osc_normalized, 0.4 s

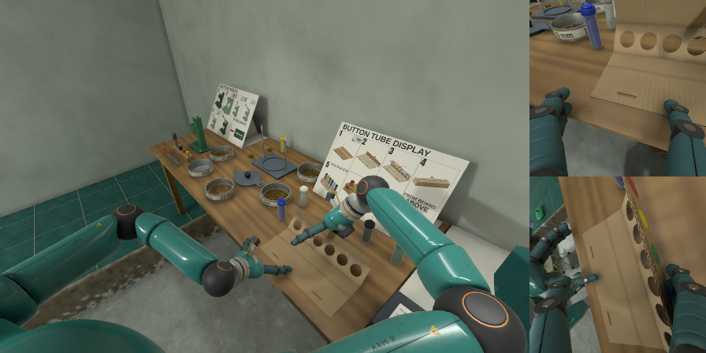R 525 -324 78, 3 51 -86, 53 -74 -41, 126, tips 0 -75 146, 12 74 147, -12 76 145. L 490 -180 22, 76 -28 -59, -42 -90 -10, 126, tips 0 75 145, 12 -74 147, -12 -74 147. Base. Camera 29 -306 646, 80 20 -57, 20 -98 -6

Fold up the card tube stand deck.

[-0.249, 0.178, 0.079, -0.019, -0.103, 0.076, -1.00, 0.000, 0.000, 0.000, 0.000, 0.000, 0.000, 0.000, -0.006, 0.010, 0.000, 0.000, 0.000, 0.000, 0.000, 0.000, -1.00, 0.000, 0.000, 0.000, 0.000, 0.000, 0.000, 0.000, 0.000, 0.000, 0.000, 0.000, 0.000]
